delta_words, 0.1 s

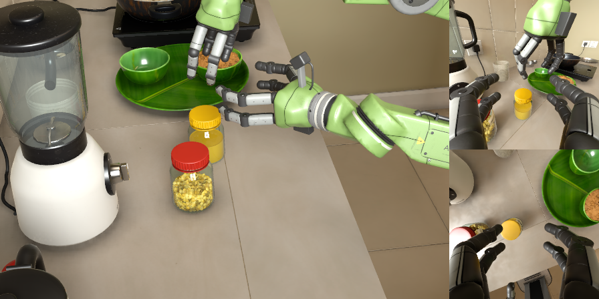R -48 606 1108, -23 97 7, 29 0 96, 69, tips 18 -43 147, 18 42 147, -18 43 147, -18 -43 147. L 13 602 1009, -75 11 65, 65 0 76, 84, tips 18 50 146, 18 -50 147, -18 -50 147, -18 50 147. Camera 786, -2 58 81, 100 3 0

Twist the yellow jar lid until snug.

done
